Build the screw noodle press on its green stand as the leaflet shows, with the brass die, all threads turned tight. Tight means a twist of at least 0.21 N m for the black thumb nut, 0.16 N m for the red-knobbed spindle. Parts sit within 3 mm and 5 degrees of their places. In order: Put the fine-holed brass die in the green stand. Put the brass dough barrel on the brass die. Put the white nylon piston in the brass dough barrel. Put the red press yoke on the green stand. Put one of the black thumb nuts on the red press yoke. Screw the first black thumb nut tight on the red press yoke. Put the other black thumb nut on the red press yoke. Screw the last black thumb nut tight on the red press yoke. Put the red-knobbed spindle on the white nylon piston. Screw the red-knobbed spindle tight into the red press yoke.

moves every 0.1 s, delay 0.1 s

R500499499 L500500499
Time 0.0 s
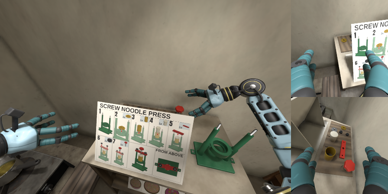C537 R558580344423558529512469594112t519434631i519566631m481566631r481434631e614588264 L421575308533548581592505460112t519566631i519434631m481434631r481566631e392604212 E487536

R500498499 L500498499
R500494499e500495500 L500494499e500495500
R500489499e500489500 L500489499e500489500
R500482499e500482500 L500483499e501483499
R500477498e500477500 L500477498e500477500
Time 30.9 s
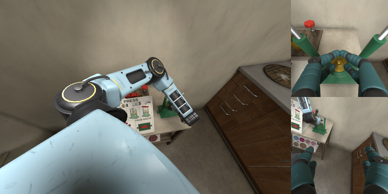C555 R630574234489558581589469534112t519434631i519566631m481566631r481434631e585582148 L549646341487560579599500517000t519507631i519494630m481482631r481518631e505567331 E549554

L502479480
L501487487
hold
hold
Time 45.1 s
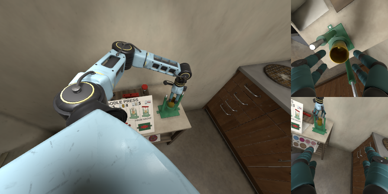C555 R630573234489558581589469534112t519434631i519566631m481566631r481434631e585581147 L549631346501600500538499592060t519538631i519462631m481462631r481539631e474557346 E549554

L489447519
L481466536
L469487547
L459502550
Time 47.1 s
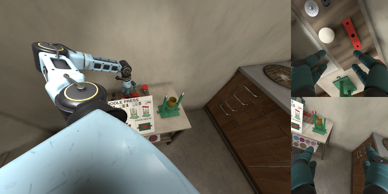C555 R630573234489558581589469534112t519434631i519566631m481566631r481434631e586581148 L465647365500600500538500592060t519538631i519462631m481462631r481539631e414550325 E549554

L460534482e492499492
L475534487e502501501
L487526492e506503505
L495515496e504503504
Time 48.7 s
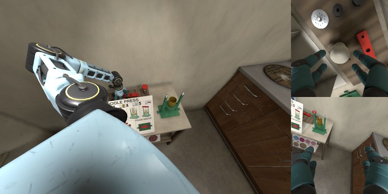C555 R630574234489558581589469534112t519434631i519566631m481566631r481434631e586581148 L455659360500600500538500592060t519538631i519462631m481462631r481539631e413550325 E549554

L500507499
L500515500
L500520500
L500520500
L499515499
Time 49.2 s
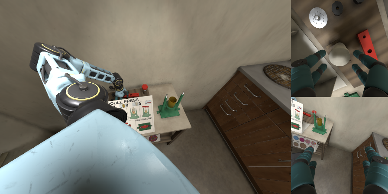C555 R631573234489558581589469534112t519434631i519566631m481566631r481434631e586581148 L455664360500600500538500592060t519538631i519462631m481462631r481539631e416552328 E549554

L499508499
hold
hold
hold
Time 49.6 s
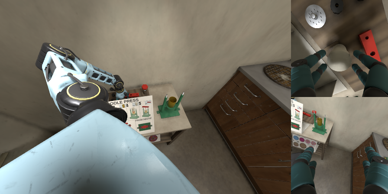C555 R630573234489558581589469534112t519434631i519566631m481566631r481434631e586581148 L455667360500600500538500592060t519538631i519462631m481462631r481539631e418553329 E549554

hold
Lt500495500i500505500m500505500r500495500
hold
Lt500495500i500505500m500505500r500495500
Lt500495500i500505500m500505500r500495500
Lt500495500i500505500m500505500r500495500
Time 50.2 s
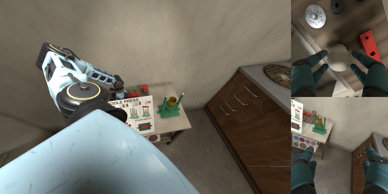C555 R630573234489558581589469534112t519434631i519566631m481566631r481434631e586581148 L455667360500600500538500592051t519533631i519466631m481466631r481534631e418553329 E549554

Lt500495500i500505500m500505500r500495500
Lt500495500i500505500m500505500r500495500
Lt500501500i500505500m500505500r500495500
Lt500501500i500499500m500499500r500495500
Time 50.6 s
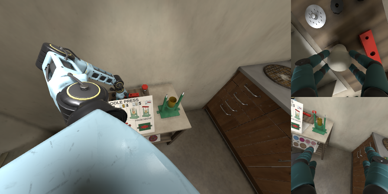C555 R630573234489558581589469534112t519434631i519566631m481566631r481434631e586581148 L455667360500600500538500592041t519529631i519471631m481471631r481529631e418553329 E549554

Lt500491498i500513497m500513497r500487497
Lt500481495i500527491m500527491r500473491
Lt500475491i500538483m500537483r500463483
Lt500479493i500533487m500533487r500467486
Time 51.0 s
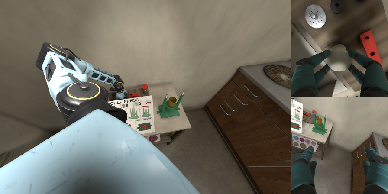C555 R630573234489558581589469534112t519434631i519566631m481566631r481434631e586581147 L455667360500600500538500592036t519526630i519473631m481474630r481526631e418553329 E549554

Lt499485495i500526491m500525491r500474490
Lt499485496
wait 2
L500488499
L501477500500499500500
L506467501
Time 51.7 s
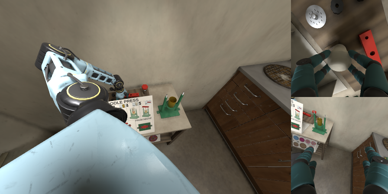C555 R630573234489558581589469534112t519434631i519566631m481566631r481434631e586581147 L455664360500600500538500592036t519526630i519473631m481474631r481526631e416552327 E549554

L513463503t499483495i500528490m500527490r500473489
L527463508t499481493i500531487m500530488r500469487
L541465513t500478493i500534485m500534486r500466485
L552468517t500477492i500536484m500535485r500465484
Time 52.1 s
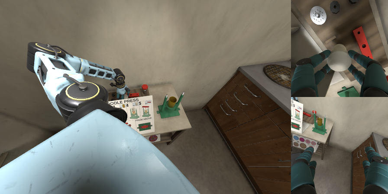C555 R631573234489558581589469534112t519434631i519566631m481566631r481434631e586581148 L462653363500600500537500593036t519526630i519473631m481474631r481526631e415550326 E549554

L557470518m500535484
L560470518t499478492
L560470517
L561469514
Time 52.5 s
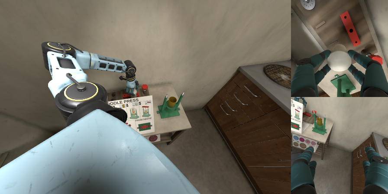C555 R630573234489558581589469534112t519434631i519566631m481566631r481434631e586581147 L481643368500600500537500593036t519525630i519474631m481474630r481526631e423553333 E549554

L561470512e540504526
L563470507e543501524
L563471503
L563471498
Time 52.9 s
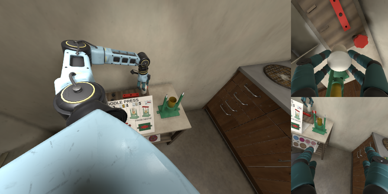C555 R630574234489558581589469534112t519434631i519566631m481566631r481434631e586582147 L501634372500600499537501593036t519525630i519474631m481474630r481526631e436554341 E549554

L563472493
L563473489
L563473485
L562475482
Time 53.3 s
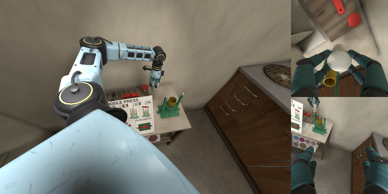C555 R630574234489558581589469534112t519434631i519566631m481566631r481434631e586582147 L522625369500600500537500593036t519525630i519474631m481474630r481526631e451553346 E549554

L561476478
L555479468e548493503
L548484457
L537494450
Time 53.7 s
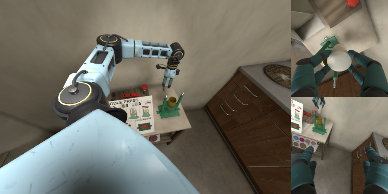C555 R630574234489558581589470534112t519434631i519566631m481566631r481434631e585581147 L541618360500600500537500593036t519525630i519474631m481474630r481526631e466551347 E549554

L528504450
L517515463
L508521479
L502518492
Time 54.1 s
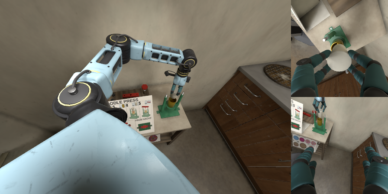C555 R630573234489558581589469534112t519434631i519566631m481566631r481434631e585581148 L549621347500600500537500593036t519525630i519474631m481474630r481526631e473553347 E549554

hold
L498503499500500500500
hold
L498499499
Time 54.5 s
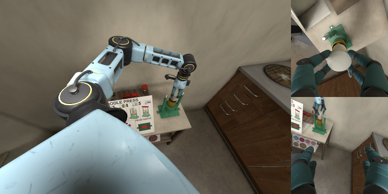C555 R630573234489558581589469534112t519434631i519566631m481566631r481434631e585581147 L549624346500600500537500593036t519525630i519474631m481474630r481526631e474554346 E549554

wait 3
L498499500
hold
hold
L498501500
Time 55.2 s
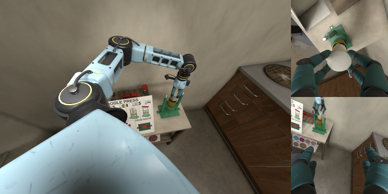C555 R630573234489558581589469534112t519434631i519566631m481566631r481434631e585581147 L549624346500600500537500593036t519525630i519474631m481474630r481526631e473554346 E549554

L497504500i501536483m501535484r501465483
L497507500
L498509500
L499514499
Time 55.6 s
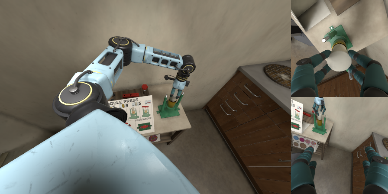C555 R630573234489558581589469534112t519434631i519566631m481566631r481434631e585581147 L548626346500600500537500593036t519525630i519474631m481474631r481526631e473555346 E549554

L499518499
L499522499
L498523500i501536483m501535484r501465483
L498523500i501536483m501535484r501465483
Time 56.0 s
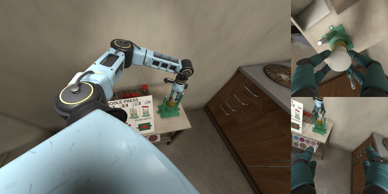C555 R630573234489558581589469534112t519434631i519566631m481566631r481434631e585581147 L548633346499600500537500593036t519525630i519474631m481474631r481526631e474557346 E549554

L498522500i501536483m501535484r501465483
L499518500i501536483m501535484r501465483
L498513500i501536483m501535484r501465483
Li501536483m501535484r501465483
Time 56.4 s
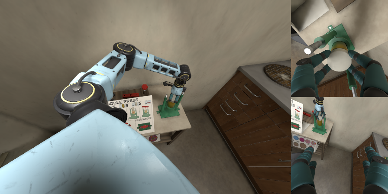C555 R630573234489558581589469534112t519434631i519566631m481566631r481434631e585581147 L548640346500600500537500593036t519525630i519474631m481474631r481526631e476560345 E549554

Li501536483m501535484r501465483
Li501536483m501535484r501465483
L499500499i501536483m501535484r501465483
Li501536483m501535484r501465483
Li501536483m501535484r501465483
Lt499489497i501519494m501519494r501481494
Lt500499500i500499500m500499500r500499500
Lt500502500i500498500m500498500r500502500
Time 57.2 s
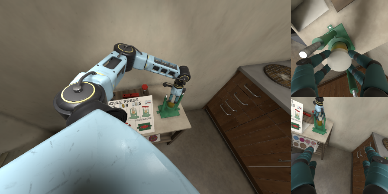C555 R630573234489558581589469534112t519434631i519566631m481566631r481434631e585581147 L548640346500600500537500593038t519526630i519473631m481473631r481527631e476560345 E549554

Lt500504500i500496500m500496500r500504500
Lt500507500i500494500m500494500r500508500
Lt499508500i500493500m500493500r500508500
Lt499505501i500495500m500495500r500505500
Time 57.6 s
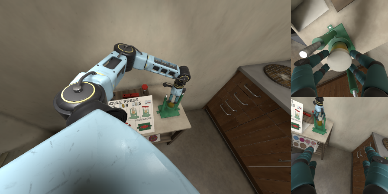C555 R630573234489558581589469534112t519434631i519566631m481566631r481434631e585581147 L548640346500600500537500593050t519533630i519467631m481467631r481533631e476561345 E549554

Li500498500m500498500r500502500
hold
L498499500
L498492500
L498481500
L499465500
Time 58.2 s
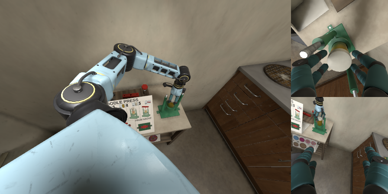C555 R630573234489558581589469534112t519434631i519566631m481566631r481434631e585581147 L548639346500600500537500593055t518536631i519465631m481465631r481535631e475560345 E549554

L499450500
L495445507e491477503
L488449522500498500500
L479465536500495500500
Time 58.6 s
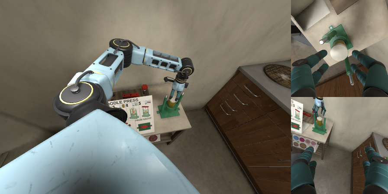C555 R630574234489558581589469534112t519434631i519566631m481566631r481434631e585582148 L548625347500600500537500593055t518536631i519465631m481465631r481535631e471554347 E549554

L468484547499493500500
L457502547499491500500
L447514541500490500500
L440521531500489501500
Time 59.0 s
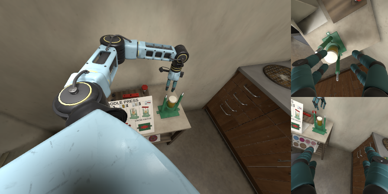C555 R630575234489558581589470534112t519434631i519566631m481566631r481434631e585582147 L538620362500600499530500595055t518536631i519465631m481465631r481535631e461553347 E549554

L436523524501489501500
L435524521501489501500
L435525520501489500500
L435527519500489500500
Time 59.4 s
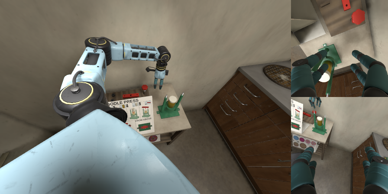C555 R630575234489558581589469534112t519434631i519566631m481566631r481434631e585582147 L518628370500600500518500598055t518536631i519465631m481465631r481535631e446555344 E549554

L436529519500489500500
L436531518500489501500
L437532517500490501500
L439534515500490500500
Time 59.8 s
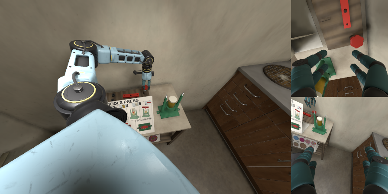C555 R630575234489558581589469534112t519434631i519566631m481566631r481434631e585582147 L497638377500600500505500600055t518536631i519465631m481465631r481535631e434555340 E549554

L440537514500490500500
L442540513501490500500
L443542513501491500500
L451547510501493500500
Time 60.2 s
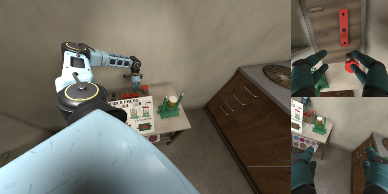C555 R630575234489558581589469534112t519434631i519566631m481566631r481434631e586582147 L478651382500600499494501600055t518536631i519465631m481465631r481535631e430556337 E549554

L462553508501495500500
L476552504501496501500
L488546502
L496532500
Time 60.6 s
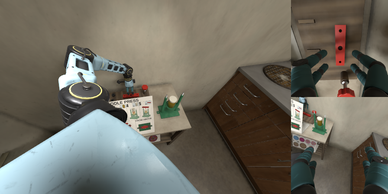C555 R630575234489558581589469534112t519434631i519566631m481566631r481434631e586582147 L466667385500600499488501599055t518536631i519465631m481465631r481535631e434562339 E549554

L499518499501500500500
hold
hold
hold
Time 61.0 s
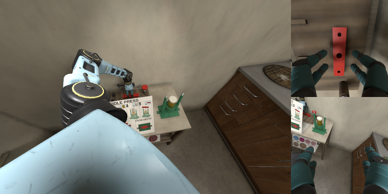C555 R630575234489558581589469534112t519434631i519566631m481566631r481434631e585582147 L465674385500600500487500599055t518536631i519465631m481465631r481535631e436564339 E549554

hold
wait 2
L501499499
hold
hold
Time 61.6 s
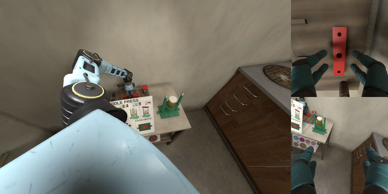C555 R630575234489558581589469534112t519434631i519566631m481566631r481434631e585582147 L466674385500600500488500599055t518536631i519465631m481465631r481535631e436564340 E549554

hold
L500507499r500499500
L500514499t500495499i500508499m500508499r500492499
L499520499t500497500i500503500m500503500r500497500
L500520499500501500500t500493499i500510499m500510499r500490499
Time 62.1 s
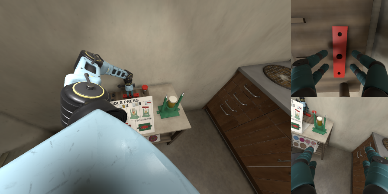C555 R630575234489558581589469534112t519434631i519566631m481566631r481434631e586582147 L466677385500600500488500599048t518532631i519469630m481469630r481531631e439567340 E549554

L499515499t500500501i500499501m500499501r500501501
hold
hold
Li500498500r500502500
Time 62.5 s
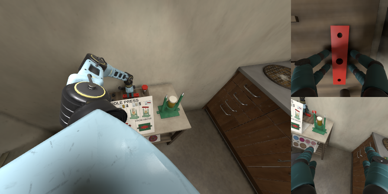C555 R630575234489558581589469534112t519434631i519566631m481566631r481434631e585582147 L466681384500600500488500599048t518532632i519468631m481469631r481531631e441569340 E549554

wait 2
Lt500494500i500505500m500505500r500495500
Lt500494499
L500499499t500494499i500505500m500505500r500495500
Lt500494500i500505500m500505500r500495500
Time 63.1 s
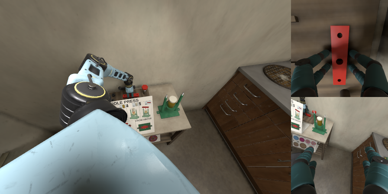C555 R630575234489558581589469534112t519434631i519566631m481566631r481434631e585582147 L466681384500600500488500599040t518527631i519472631m481472631r481528631e441569340 E549554

Lt500495500i500505500m500505500r500494500
Lt500495500i500505500m500506500r500494500
Lt500501500i500505500m500505500r500498500
Lt500495499i500506498m500507498r500493498
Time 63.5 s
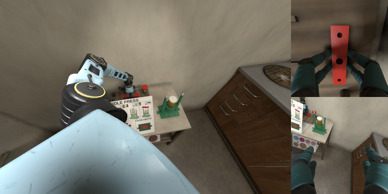C555 R630575234489558581589469534112t519434631i519566631m481566631r481434631e585582147 L466681384500600500488500599032t518524631i519477632m481477632r481524632e441569340 E549554

Lt500486495i500520493m500520492r500479492
Lt500476490i500531485m500532485r500466484
Lt500475489i500535482m500535482r500463481
hold
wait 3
